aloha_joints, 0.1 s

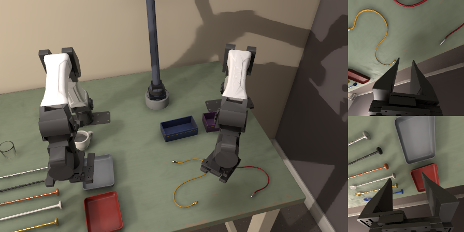R joints 1 25 75 80 92 3, 400 -294 117, 1 -3 -100, 4 100 -3, 75. L joints 21 34 66 69 85 -21, 459 150 88, 14 -15 -98, 68 74 -2, 32. Camera 1027 -99 924, -71 12 -70, 16 99 0
[0.362, 0.602, 1.155, 1.200, 1.481, -0.371, 0.43, 0.023, 0.429, 1.314, 1.389, 1.597, 0.059, 1.00]

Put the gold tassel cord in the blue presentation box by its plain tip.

[0.405, 0.663, 1.087, 1.185, 1.465, -0.454, 0.43, 0.023, 0.429, 1.314, 1.389, 1.597, 0.059, 1.00]
